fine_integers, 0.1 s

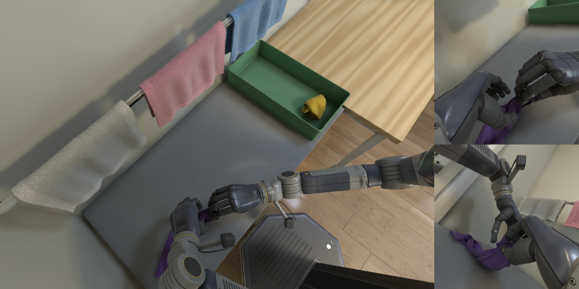R 389 124 73, 43 75 -50, 26 42 87, 0, tips 16 44 122, 21 59 125, 5 57 124, -13 54 122, -28 56 109. L 416 157 75, -8 -23 -97, -91 42 -3, 39, tips 14 -20 124, 21 -74 125, 4 -74 125, -13 -74 122, -28 -76 109. Camera 315 171 775, 28 -28 -92, -74 -67 -3
38920,12449,7275,6719,24333,14136,0,1592,4444,12188,2055,5925,12503,454,5739,12420,-1270,5384,12171,-2764,5558,10926,41610,15685,7544,15765,-24816,2286,3903,1443,-1993,12400,2120,-7365,12520,362,-7429,12492,-1277,-7424,12166,-2766,-7632,10914

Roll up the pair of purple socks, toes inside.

38920,12448,7277,6714,24329,14133,0,1630,5252,11773,2011,5029,12185,470,5475,12304,-1271,5374,12171,-2756,5554,10927,41596,15775,7590,15769,-24818,2284,4297,1542,-1748,12399,2120,-7615,12520,362,-7674,12492,-1278,-7667,12167,-2766,-7875,10914
